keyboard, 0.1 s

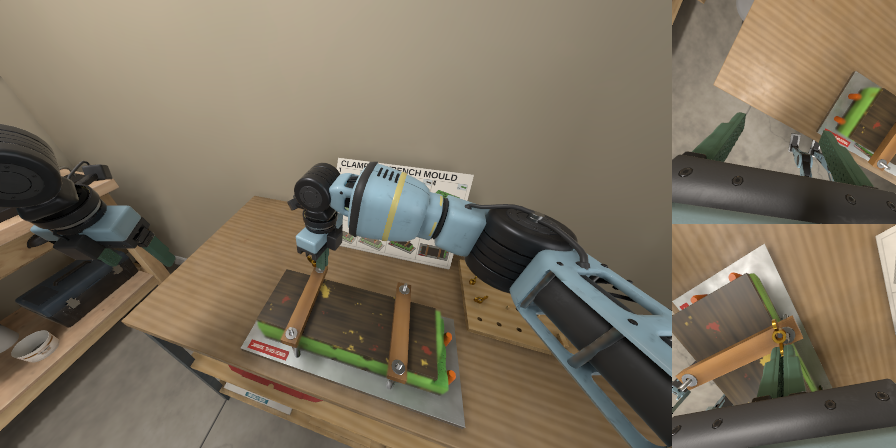R -33 418 353, -1 100 0, 50 1 86, 3. L -358 312 272, -1 98 22, 100 1 0, 90. Base. Head 0 40. Camera 581, 0 64 77, 100 0 0

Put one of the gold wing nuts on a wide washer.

R> a1 w1 x2
